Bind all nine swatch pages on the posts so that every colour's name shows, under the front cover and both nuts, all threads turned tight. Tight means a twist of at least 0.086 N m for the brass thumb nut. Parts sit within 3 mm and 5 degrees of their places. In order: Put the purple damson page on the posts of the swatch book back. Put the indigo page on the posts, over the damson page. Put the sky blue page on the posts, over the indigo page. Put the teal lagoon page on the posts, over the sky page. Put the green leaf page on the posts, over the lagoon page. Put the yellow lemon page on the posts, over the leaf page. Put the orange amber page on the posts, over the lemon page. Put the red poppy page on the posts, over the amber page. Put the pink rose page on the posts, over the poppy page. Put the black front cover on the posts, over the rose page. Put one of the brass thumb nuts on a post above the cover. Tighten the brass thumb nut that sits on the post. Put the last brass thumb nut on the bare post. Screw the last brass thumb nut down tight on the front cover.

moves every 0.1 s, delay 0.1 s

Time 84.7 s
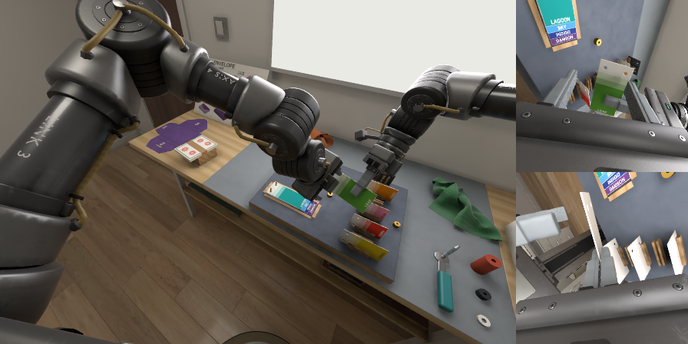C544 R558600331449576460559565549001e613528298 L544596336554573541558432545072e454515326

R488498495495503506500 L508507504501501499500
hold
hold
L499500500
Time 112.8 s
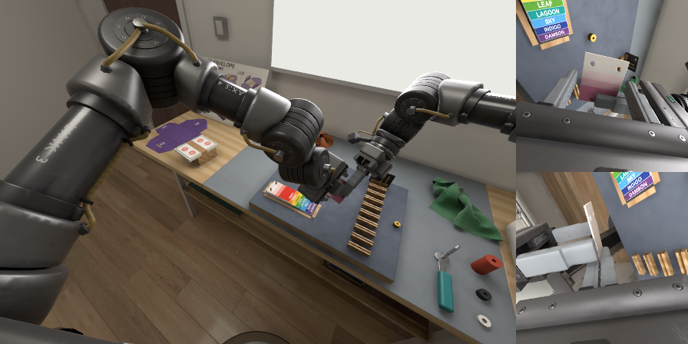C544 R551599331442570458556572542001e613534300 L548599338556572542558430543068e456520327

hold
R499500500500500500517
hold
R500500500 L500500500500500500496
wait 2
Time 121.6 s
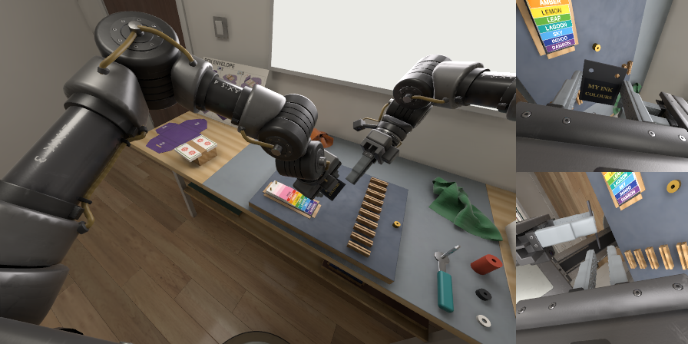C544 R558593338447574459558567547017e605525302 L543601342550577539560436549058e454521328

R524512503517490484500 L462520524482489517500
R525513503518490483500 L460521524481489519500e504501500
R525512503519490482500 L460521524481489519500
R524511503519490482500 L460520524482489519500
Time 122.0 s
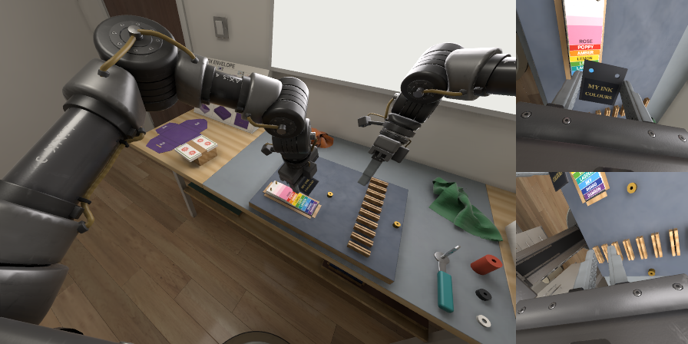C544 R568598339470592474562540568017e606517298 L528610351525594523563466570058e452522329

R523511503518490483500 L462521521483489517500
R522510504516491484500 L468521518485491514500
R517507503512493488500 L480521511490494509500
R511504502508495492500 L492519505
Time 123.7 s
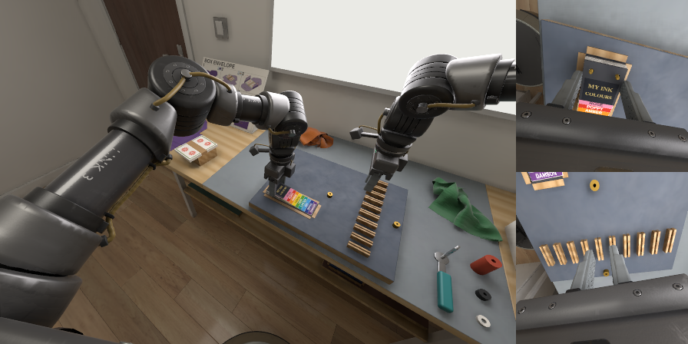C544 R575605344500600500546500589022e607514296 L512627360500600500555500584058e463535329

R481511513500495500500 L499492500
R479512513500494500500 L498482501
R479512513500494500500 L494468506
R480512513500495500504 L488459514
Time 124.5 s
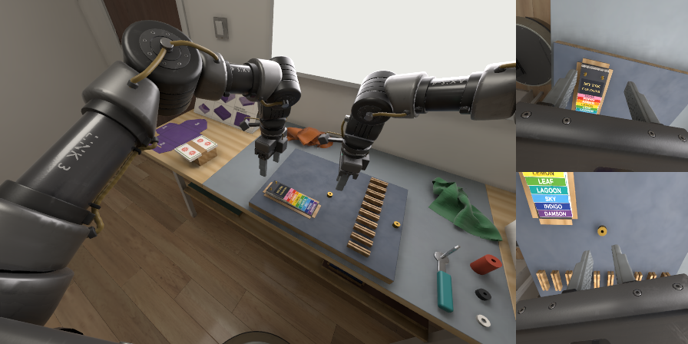C544 R559615354500600500532500595029e592522307 L503608370500600500555500584072e459523327

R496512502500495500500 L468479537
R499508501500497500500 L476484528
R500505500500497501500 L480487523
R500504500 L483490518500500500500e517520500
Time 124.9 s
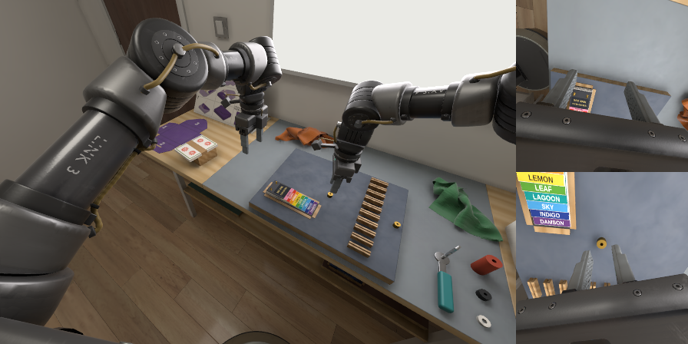C544 R557620356500600500525500597029e589525308 L490599385500600500555500584072e461523326

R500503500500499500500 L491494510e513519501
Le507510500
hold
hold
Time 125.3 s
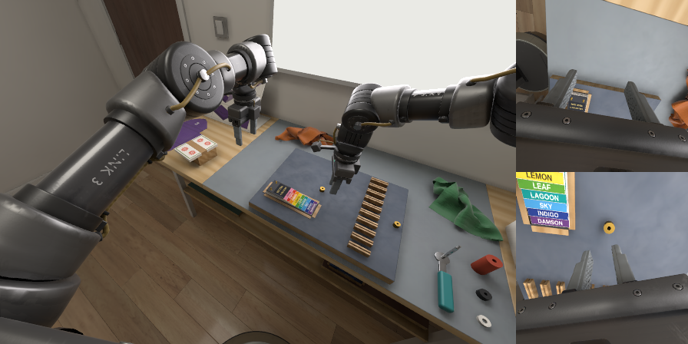C544 R557621356500600500523500597029e589526308 L485596390500600500555500584072e466529326

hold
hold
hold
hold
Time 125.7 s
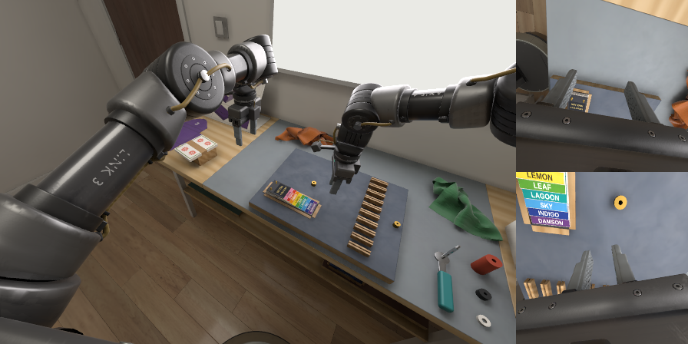C544 R557621356500600500523500597029e589526309 L485596390500600500555500584072e466529327

R496500502 L493498498
R492500507 L485496496e475484504
R485500514 L472493494e458474505
R480500521 L462490492e446473504
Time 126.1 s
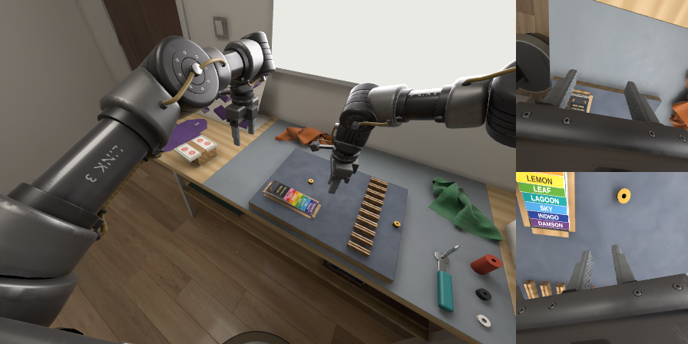C544 R556621357500600500523500597029e587526309 L483596390500600500555500584072e462526327

R476501524 L456489490e443478503
R477501523 L458489490e448481499
R483501517 L467491492e462487498
R490500511501500500500 L479494495500500500500
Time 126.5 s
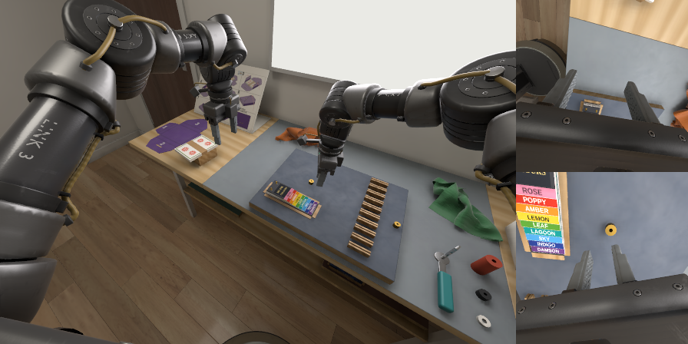C544 R547622366500600500523500597029e575530313 L467592386500600500555500584072e441516328

R496500505 L491497497
hold
L500500499
R500500500
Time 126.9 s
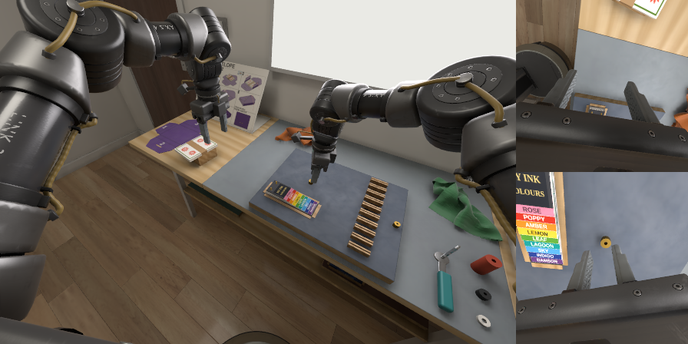C544 R544622369500600500523500597029e570531314 L461590385500600501555499584072e434514328

hold
R499504502
R498512506
R498518507e491520505
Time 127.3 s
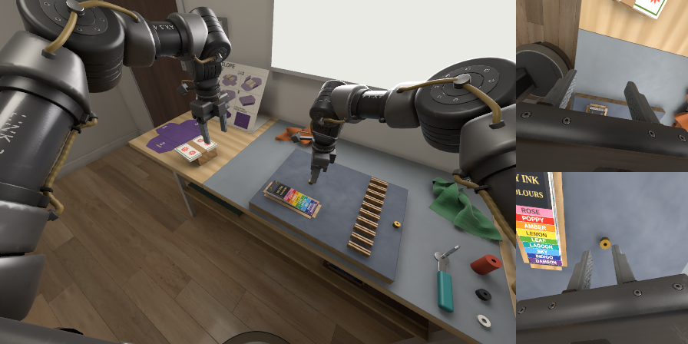C544 R544623369500600500523500597029e569532314 L461590385500600500555499584072e434514328

R499520504e497520504
R500516501
hold
R500501500500500500479
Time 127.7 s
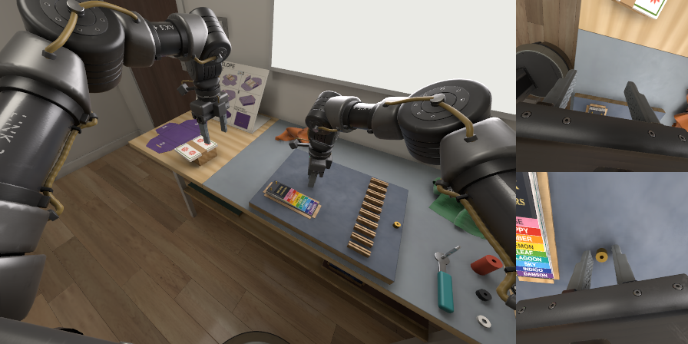C544 R544630371500600500523500597029e567539316 L461590384500600500555500584072e434514328

hold
hold
hold
hold
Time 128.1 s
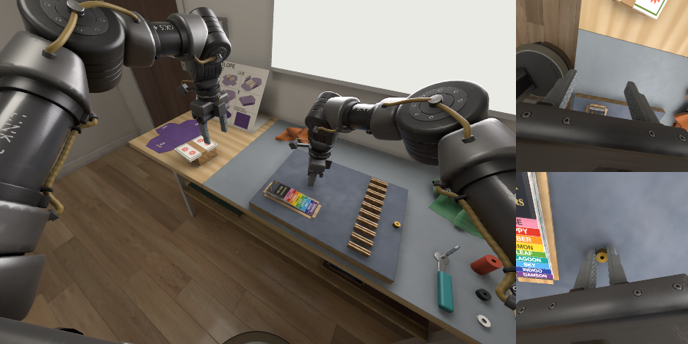C544 R544630371500600500523500597016e567539316 L461590385500600500555500584072e434514328

hold
R500496499500499500500
R500489499500496500500
R497478499500494500500
R492466497500493500500
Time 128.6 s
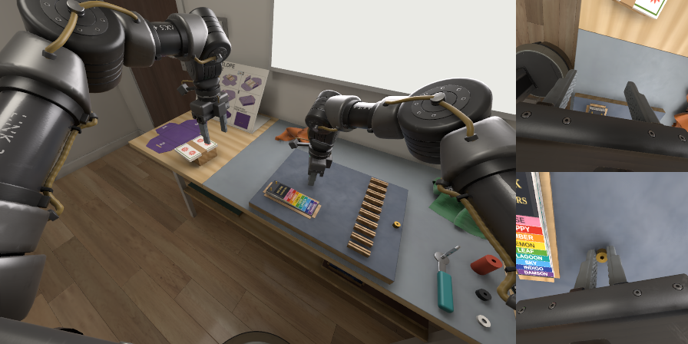C544 R544629371500600500521500598016e567538316 L461590385500600500555500584072e434514328

R478467492500492500500
R460478487500492500500
R447492482500492500500
R442498481500492500500
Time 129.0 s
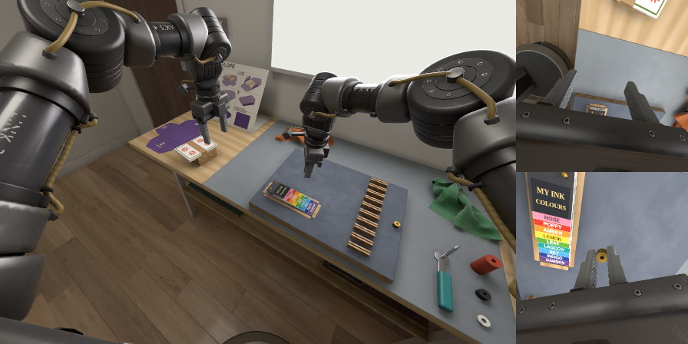C544 R535617368500600500510500599016e563529314 L461590385500600500555500584072e433514328

R444501482500492500500
R449503483500492500500
R461507487500492500500
R479512492500493500500
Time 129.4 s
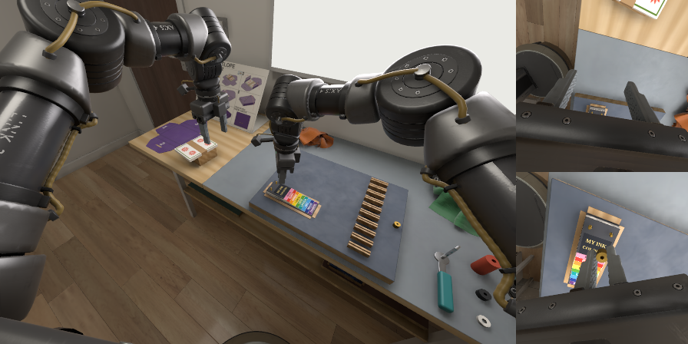C544 R513617360500600500499500600016e550528313 L461590385500600500555500584072e434514328

R493512498500495501500
R500507500
hold
hold
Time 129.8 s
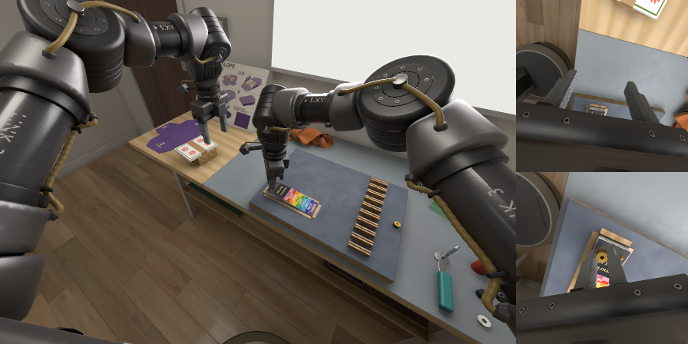C544 R507621358500600500491500600016e547531313 L461590385500600500555500584072e434514328

hold
R499502499500490499500
R499505499500478499500
R499506499500466500500
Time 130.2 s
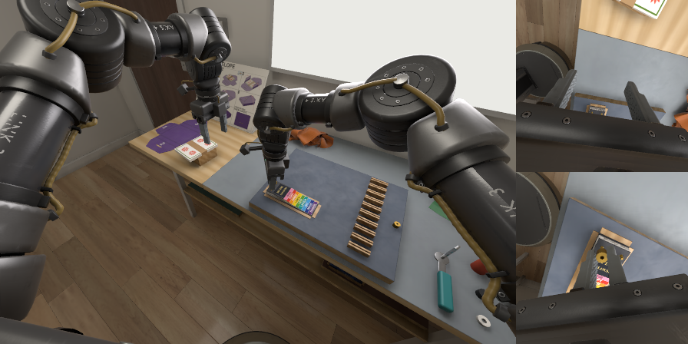C544 R507621358500600500487500599016e546531313 L461590385500600500555500584072e434514328

R500504500500459500500e499501500
R500503500500455500500
R500504500500456500500
R500504500500467500500
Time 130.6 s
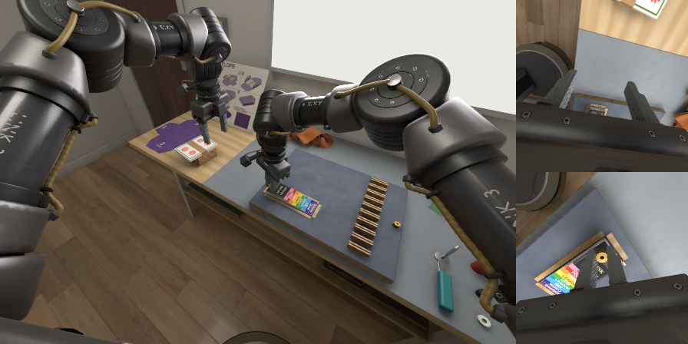C544 R507623358500600500437500578016e545530313 L461590385500600500555500584072e434514328

R500504499500482500500
R500502499500493500500
hold
hold
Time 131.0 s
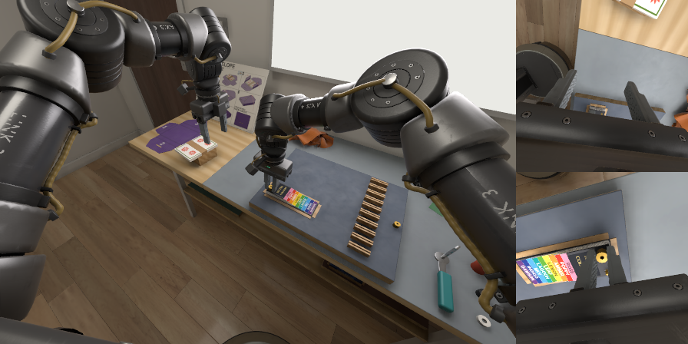C544 R507625358500600500416500554016e544529312 L461590385500600500555500584072e434514328

R500501500500523500500
R500501500500546500500
R500501500500558500500
R500501500500559500500
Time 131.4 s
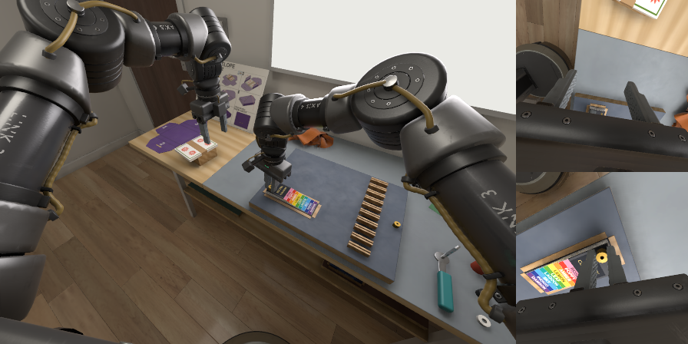C544 R506625358500600501435500576016e545531313 L461590385500600500555500584072e434514328

R500501500500559500500
R500501500500559501500
R500501500500560501500
R500501499500559500500e503510502
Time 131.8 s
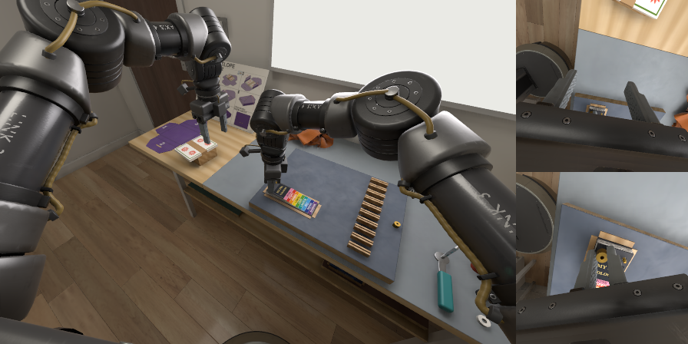C544 R506625358500600500512500599016e546536314 L461590385500600500555500584072e434514328

R500501499500559500500e500504501
R500501499500559500500e500500500 L500500500
R500501500500558500500e500501500
R500501500500558500500e500502500
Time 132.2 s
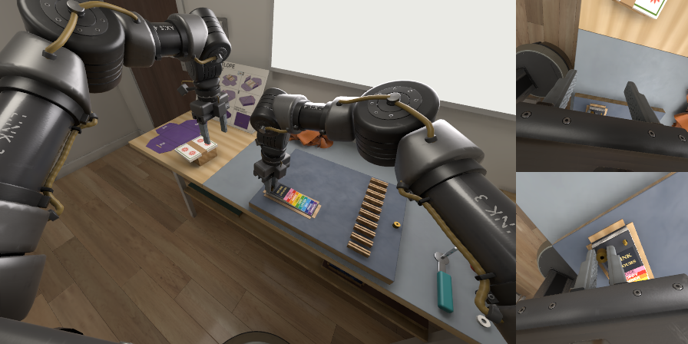C544 R506625358500600500582500557016e547539315 L461591385500600500555500584072e434514328

R500501500500558500500e500501500
R500501500500559500500e500500500
R500501500500559500500e501501500
R500501500500559500500e501501500
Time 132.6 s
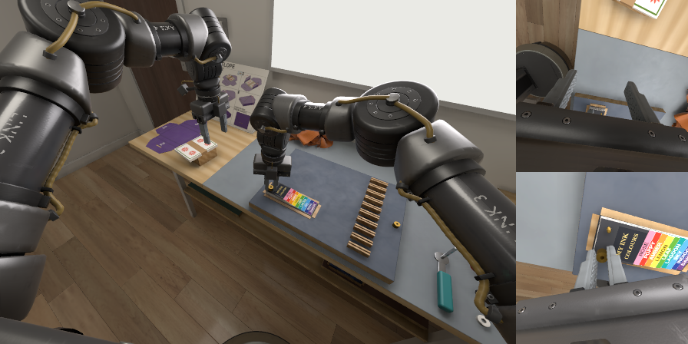C544 R507625358500600500598500479016e547539315 L461591385500600500555500584072e434515328

R500501500500558500500e501501500
R500501500500558500500e501500500
R500501500500558500500e501497499
R500501500500558500500e501500500
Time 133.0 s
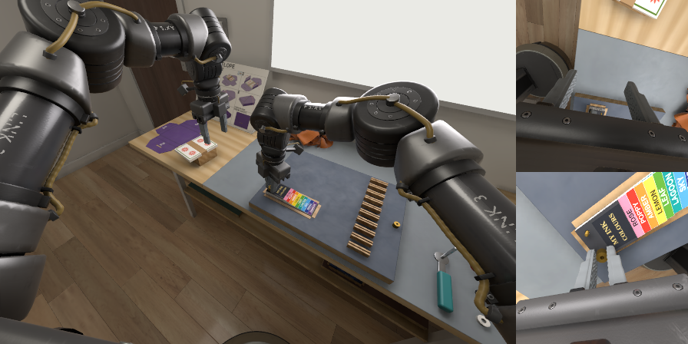C544 R507625358500600500550500414016e547539315 L461590385500600500555500584072e434515328

R500501500500558500500e501501500
R500501500500558500500e501500500
R500501500500559500500e501500500
R500501500500558500500e501500500
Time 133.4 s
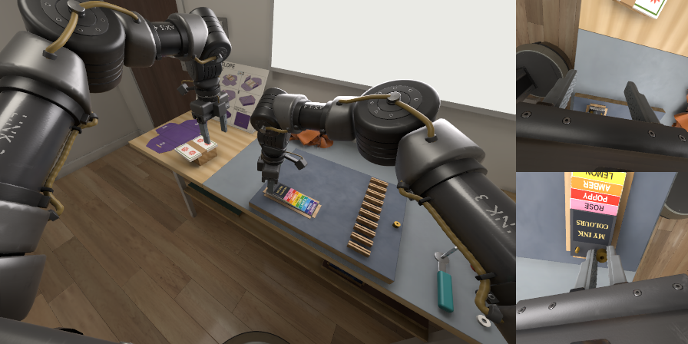C544 R507625358500600500470500404016e547538315 L461590385500600500555500584072e434514328

R500501500500559500500e501501500
R500501500500559500500e501501500
R500501500500559500500
R500501500500555500500
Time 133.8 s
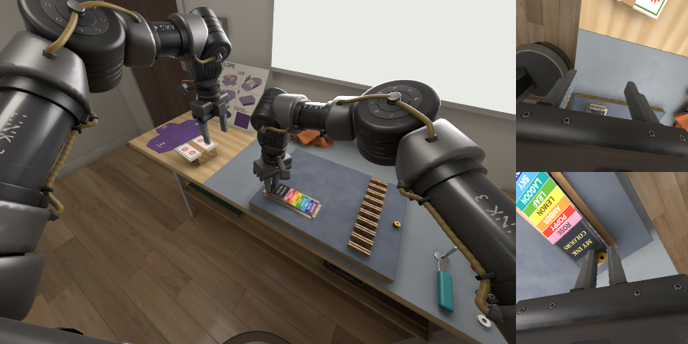C544 R507625358500600500410500457016e547538315 L461590385500600500555500584072e434514328

R500501500500536500500
R500501500500514500500
hold
hold
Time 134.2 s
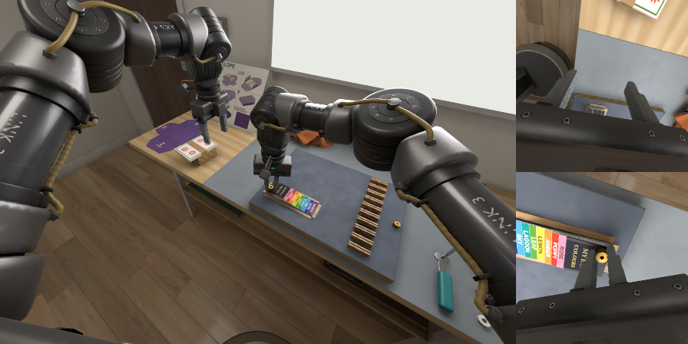C544 R507625358500600500400500508016e548542315 L461590385500600500555500584072e434514328

R500500500500499500510
R500499501500494500507e500494499
R500499501500475500500
R500499500500456500500
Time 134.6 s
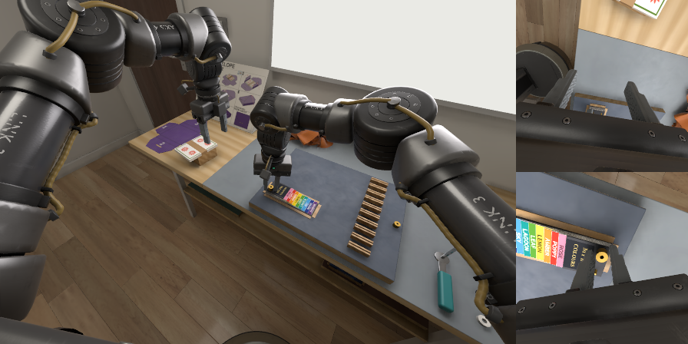C544 R507625358500600500400500502023e547541315 L461590385500600500555500584072e434514328

R500500499500446500500
R500500499500444500500
R500500500500444500500e497486497
R500499500500444500500
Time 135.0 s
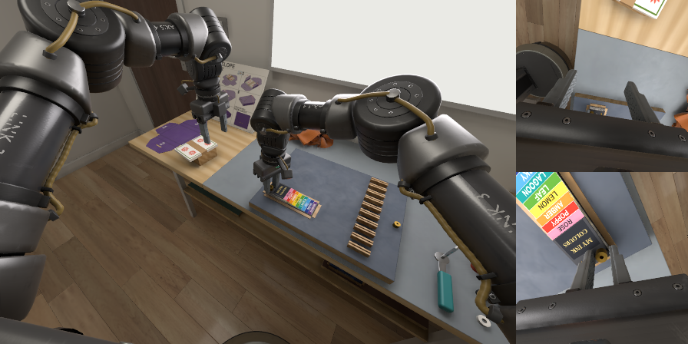C544 R506625358500600500426500433023e547537315 L461590385500600500555500584072e434514328

R500499500500444500500
R500500500500444500500e499494498
R500500500500445500500e501498499
R500500500500444500500e502501500
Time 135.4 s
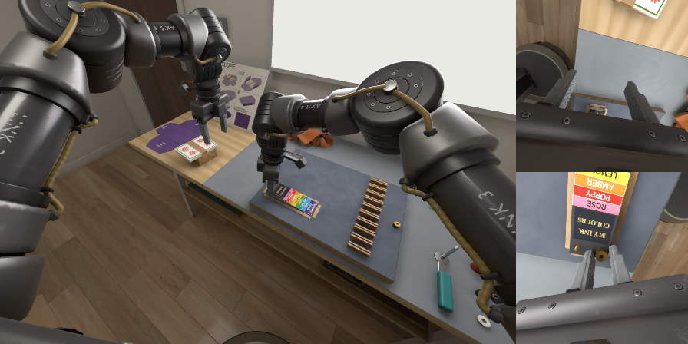C544 R507625358500600500496500400023e545532313 L461590385500600500555500584072e434514328

R500499500500444500500e501501500
R500500500500444500500e501501500
R500500500500444500500e501500500
R500500500500443500500e501500500
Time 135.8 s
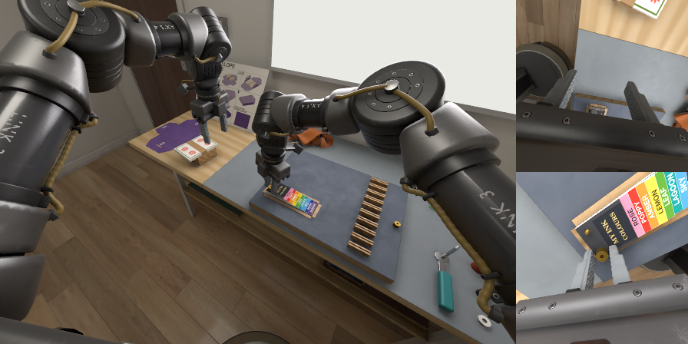C544 R506624358500600500568500427023e545532313 L461590385500600500555500584072e434514328

R500500500500443500500e501500500
R500500499500444500500e500499500
R500500500500444500500e500500500
R500500500500444500500e500498499
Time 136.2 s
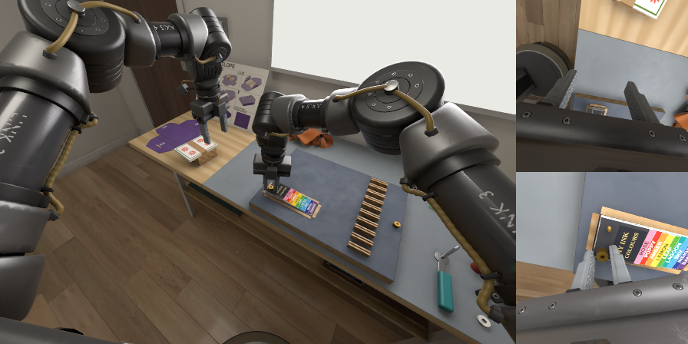C544 R506625358500600500600500498023e545532313 L461590385500600500555500584072e434514328

R500500500500444500500e501501500
R500499500500444500500e501500500
R500500500500444500500e501500500
R500500500500443500500e500500500
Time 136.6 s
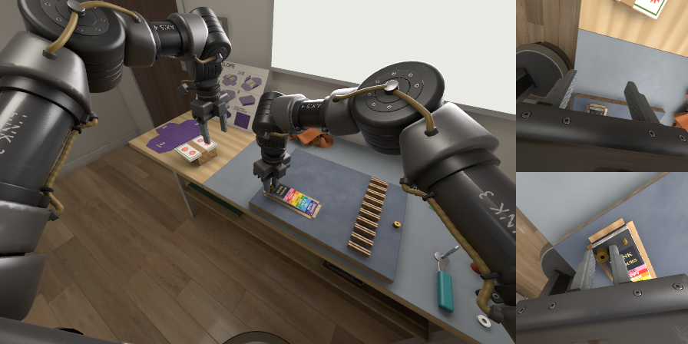C544 R506625358500600500571500571023e545532313 L461590385500600500555500584072e434514328

R500500499500444500500e501500500
R500500500500444500500e501500500
R501500500500445500500e500499500
R500500500500444500500e499497499
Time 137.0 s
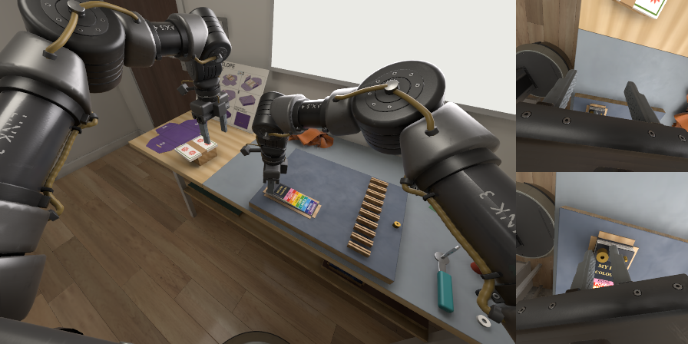C544 R506625358500600500499500600023e545532313 L461590385500600500555500584072e434515328

R500500499500444500500
R500499500500446500485
R500499500500464500500
R500500500500488500500
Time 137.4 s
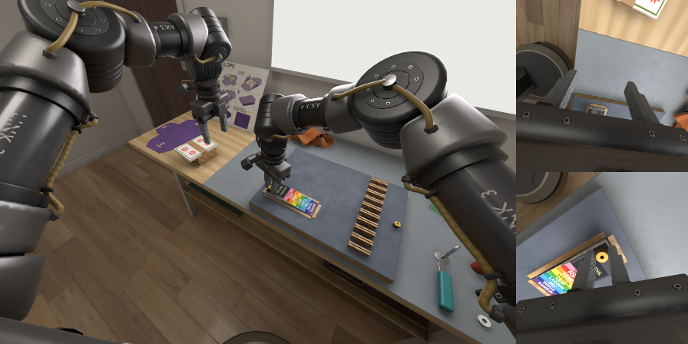C544 R506625358500600500431500572016e544529312 L461590385500600500555500584072e434514328

R500500500500519500500
R500500500500544500500
R500500500500556500500
R500500500500558500500
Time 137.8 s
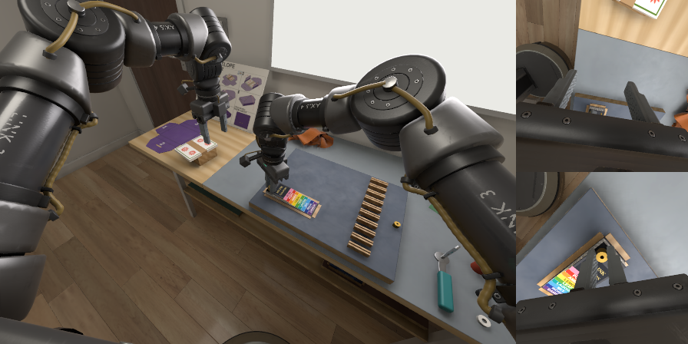C544 R506625358500600500460500591016e544530313 L461590385500600500555500584072e434514328

R500500500500558500500
R500500499500558500500
R500500499500558500500
R500500500500558500500e503509502
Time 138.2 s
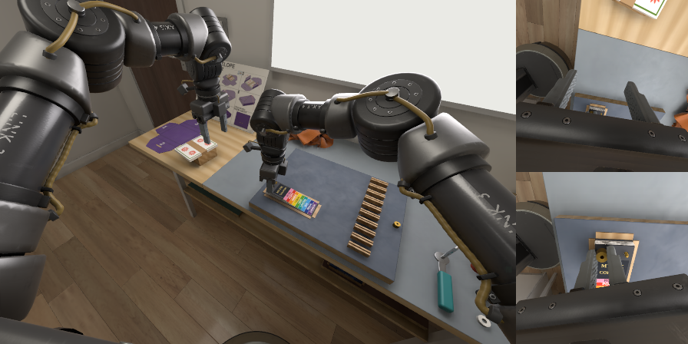C544 R506625358500600500540500592016e546536314 L461590385500600500555500584072e434514328

R500500500500558500500e502504501
R500500500500559500500e501500500
R500500499500558500500e501497499
R500500499500558500500
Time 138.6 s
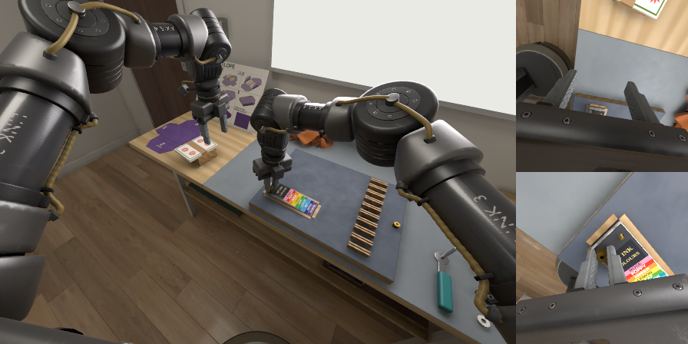C544 R507625358500600500594500533016e547539315 L461591385500600500555500584072e434515328

R500500500500559500500e501501500
R500500500500558500500e500498500
R500500500500558500500e499498500
R500500499500559500500e501500500
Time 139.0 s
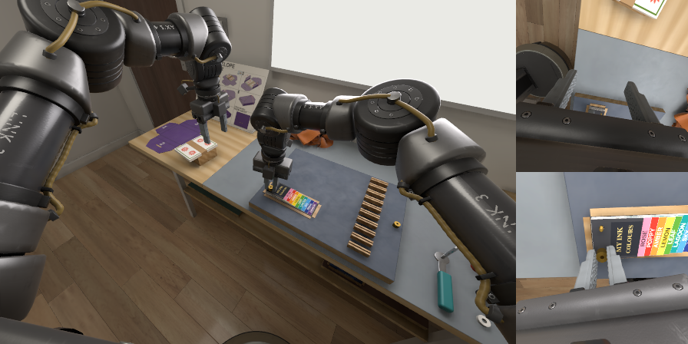C544 R506625358500600500588500453016e547538315 L461590385500600500555500584072e434515328

R500500500500558500500e500501500
R500500500500559500500e499500500
R500500500500559500500e499500500
R500500499500558500500e500500500
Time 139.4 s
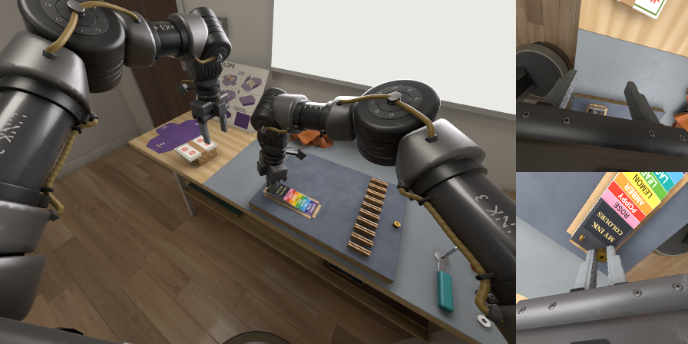C544 R507625358500600500524500403016e547539315 L461590385500600500555500584072e434514328

R500500499500558500500e500500500
R500500500500559500500e500501500
R500500500500559500500e499501500
R500500500500559500500e500501500
